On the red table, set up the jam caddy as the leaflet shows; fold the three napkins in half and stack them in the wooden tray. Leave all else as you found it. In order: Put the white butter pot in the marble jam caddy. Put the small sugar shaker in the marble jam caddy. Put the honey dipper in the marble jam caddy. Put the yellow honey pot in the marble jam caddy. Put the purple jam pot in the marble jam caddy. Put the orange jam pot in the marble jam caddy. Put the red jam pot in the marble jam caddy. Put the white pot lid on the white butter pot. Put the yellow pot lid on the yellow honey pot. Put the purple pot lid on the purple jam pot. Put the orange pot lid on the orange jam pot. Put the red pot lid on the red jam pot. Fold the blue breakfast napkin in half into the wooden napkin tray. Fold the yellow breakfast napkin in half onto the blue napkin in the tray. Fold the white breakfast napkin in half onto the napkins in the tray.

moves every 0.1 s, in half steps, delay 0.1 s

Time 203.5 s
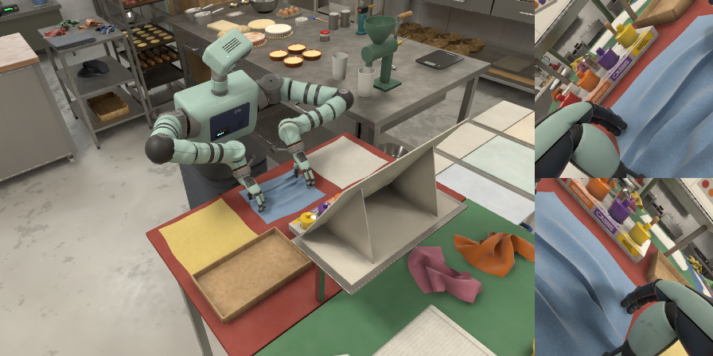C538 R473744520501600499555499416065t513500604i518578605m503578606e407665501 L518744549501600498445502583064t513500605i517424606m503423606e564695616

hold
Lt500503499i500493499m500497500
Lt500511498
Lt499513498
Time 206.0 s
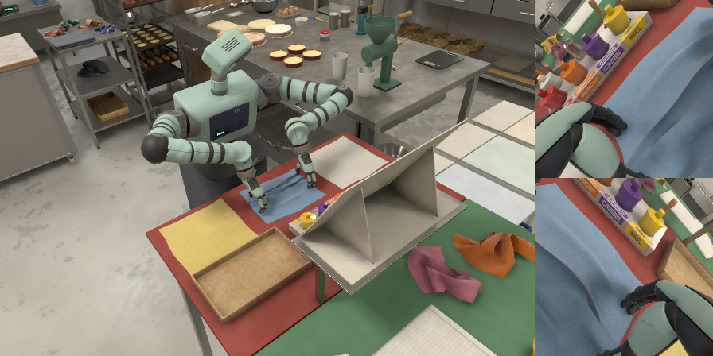C538 R474742518487597519553523418061t513501604i517575606m503575605e404665501 L519742547488597519446477581062t512499604i517425606m503424605e563691613

R508504486m500504500 L510504487
R509504484i501506499m500505501 L511504485i501493499
R511506485i501508499 L511506485i501492499m500494500
R511506485i501509499m500506501 L512506484i501491499m500493500
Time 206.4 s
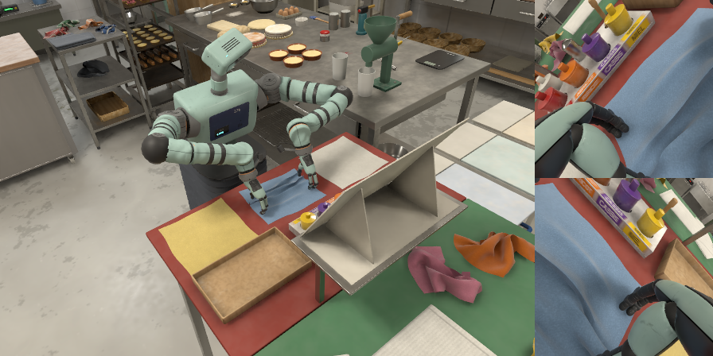C538 R476743516487597520553523418059t513501604i518573606m503574605e405665501 L521742545487597520447476581060t512499604i518428606m504427605e562692613

R511506485i500510499m500508501 L512506484i501489498m500492500
R512506484i500510499m500509500 L512506484i501488498m500491500
R510506483m500510500 L514506485i500488498
R509508484i500510498m500511500 L512506486i500489499m499491500
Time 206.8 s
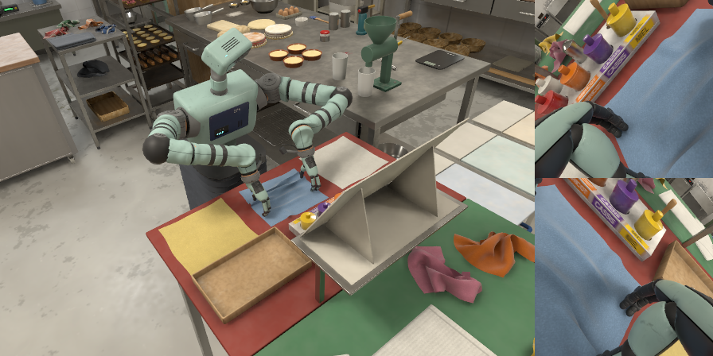C538 R478742513487597519553523418060t513501604i518575605m503574605e406666501 L523742542487597520447477581062t512499604i518425605m504425605e562692612

R510508487i501510498 L510508487m499491500
R507508488i501511498m500511500 L509508489m499491500
R506506490m500512500 L508508491
R505506491 L508506491i501490498
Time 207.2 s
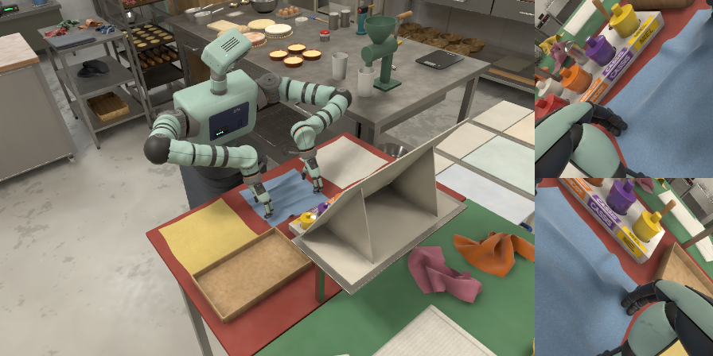C538 R480742511487597519553523418063t513501604i518579605m504575605e407666501 L524742540487597519447477581064t512499604i518424605m503423605e562693611

R504506493m500512500
Ri500506500
Ri500505500m500512500 Lm500492501
Ri500504500m500512500
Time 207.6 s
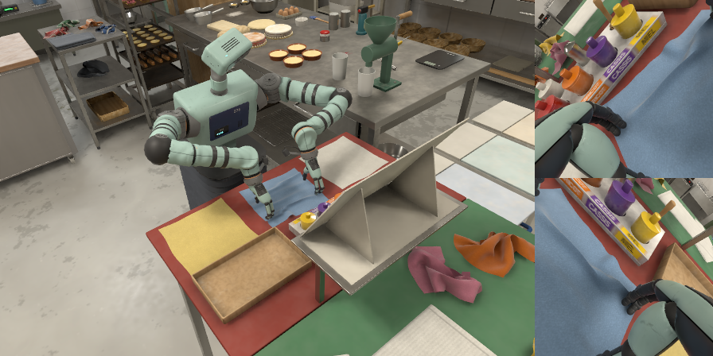C538 R480742510487597519553523418065t513501604i518580605m504577605e407666501 L525742539487597519447477581066t512499604i518420605m503422605e562693611

Li500495500
Ri500504499 Li500499500
Ri500503499 Li500501500
R499502497 L503502499i500502500
